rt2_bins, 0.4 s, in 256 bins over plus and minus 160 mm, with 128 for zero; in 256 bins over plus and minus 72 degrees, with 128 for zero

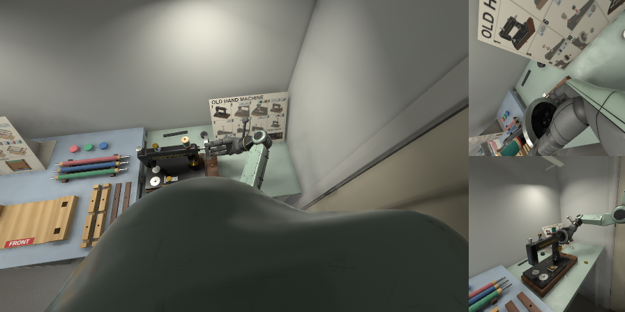R 561 -77 212, 23 97 0, 40 -9 -91, 109, tips 19 -7 149, 27 121 150, 5 122 150, -16 117 145. Base. Camera 91 -23 981, 43 -17 -89, -36 -93 0

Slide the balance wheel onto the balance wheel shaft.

0 129 135 128 128 128 128 46 128 127 128 128 128 128 128 128 128 128 128 128 128 128 128
